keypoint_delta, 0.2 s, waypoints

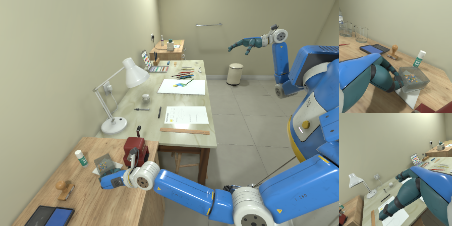R 389 253 947, -77 42 -48, -54 -4 84, 96, tips 15 -12 123, 21 106 124, 4 106 125. L -283 567 377, -50 55 67, 80 -1 60, 7, tips 16 -31 124, 16 -62 125, 7 -44 63. Base. Camera 598, -3 58 81, 100 5 0

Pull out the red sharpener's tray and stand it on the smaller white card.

R500500500 L500500500494500496505500504t502483495i502517494m500500500 B500500500
